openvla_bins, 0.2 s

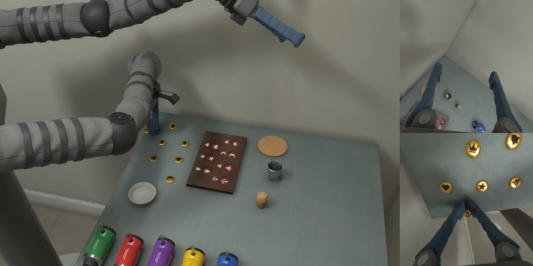R -156 -14 1361, 3 73 68, -25 67 -70, 8. L 221 -236 984, 83 52 20, 4 30 -95, 124. Camera 1724, -3 -73 -68

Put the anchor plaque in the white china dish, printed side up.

128 128 128 128 128 128 18 128 128 128 128 128 128 255
